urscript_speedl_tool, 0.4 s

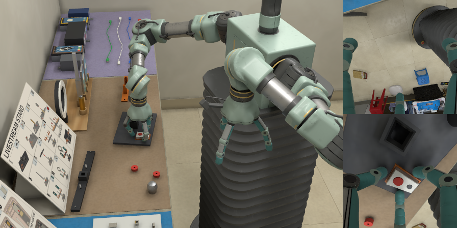R -132 1128 1430, 0 100 0, 100 0 -9, 49, tips 0 -33 147, 29 16 146, -28 16 146. L 165 770 934, 0 100 0, -35 0 94, 142, tips 0 82 147, 71 -41 147, -71 -41 147. Base. Camera 1959, -1 59 81, 100 1 0

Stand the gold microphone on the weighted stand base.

speedl(in_tool([0.007, -0.011, -0.070, 0.00, 0.00, 0.04]), a=5) # right
rq_move(181) # right
set_thumb([0.000, 0.012, 0.000]) # right
set_index([-0.011, -0.005, 0.002]) # right
set_middle([0.006, -0.004, 0.003]) # right
speedl(in_tool([0.000, 0.000, 0.000, 0.00, 0.00, 0.00]), a=5) # left
rq_move(0) # left
set_thumb([0.000, 0.000, 0.000]) # left
set_index([0.000, 0.000, 0.000]) # left
set_middle([0.000, 0.000, 0.000]) # left
set_base([0.000, 0.000, 0.000])
